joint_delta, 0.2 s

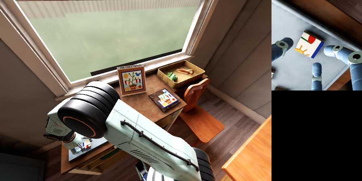R joints -47 41 92 -10 41 -35, 349 406 47, 0 0 -100, 1 100 0, 50, tips 0 -53 147, 20 12 147, -20 12 147. Torso joints 248. Base. Camera 45 172 717, 61 -33 -72, -48 -88 0

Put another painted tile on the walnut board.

R499503495502499499499t500500500i500500500m500500500 B500500500
